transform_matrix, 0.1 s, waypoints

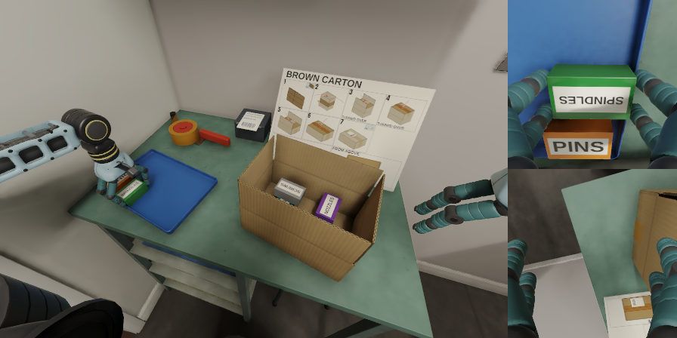R 353 -229 239, 0 0 -100, 23 97 0, 112, tips 18 -66 131, 19 66 131, -19 66 131, -19 -66 131. L 381 492 33, 0 0 -100, -99 17 0, 69, tips 19 42 131, 19 -44 131, -19 -44 131, -19 42 131. Base. Head 18 46. Camera 129 26 513, 66 22 -72, 31 -95 0
right matrix: -0.974 0.227 -0.001 0.353 0.227 0.974 -0.003 -0.229 0.000 -0.003 -1.000 0.239; gripper: 0.112; thumb: 0.018 -0.066 0.131; index: 0.019 0.066 0.131; middle: -0.019 0.066 0.131; ring: -0.019 -0.066 0.131
left matrix: -0.167 -0.986 0.002 0.381 -0.986 0.167 -0.003 0.492 0.003 -0.002 -1.000 0.033; gripper: 0.069; thumb: 0.019 0.042 0.131; index: 0.019 -0.044 0.131; middle: -0.019 -0.044 0.131; ring: -0.019 0.042 0.131
base: 0.000 0.000 0.000
head: 0.317 0.795

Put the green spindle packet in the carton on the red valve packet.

right matrix: -0.973 0.230 -0.002 0.353 0.230 0.973 0.003 -0.229 0.003 0.002 -1.000 0.239
left matrix: -0.175 -0.985 0.002 0.382 -0.985 0.175 -0.003 0.492 0.003 -0.002 -1.000 0.069; gripper: 0.054; thumb: 0.019 0.030 0.130; index: 0.019 -0.025 0.130; middle: -0.019 -0.026 0.130; ring: -0.019 0.024 0.130
head: 0.324 0.795
